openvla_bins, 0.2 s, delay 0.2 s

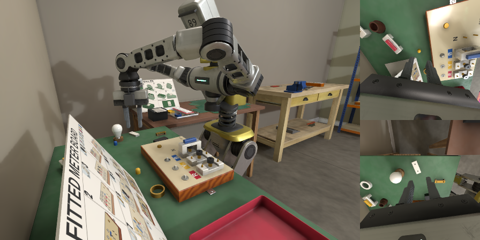R -264 -109 989, 2 95 30, 73 -21 64, 32. L -165 15 631, 2 96 29, 100 -4 6, 31. Base. Camera 1183, -2 -96 -29

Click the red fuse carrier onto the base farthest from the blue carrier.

128 128 128 128 128 128 75 106 136 125 127 100 121 73 128 128 128
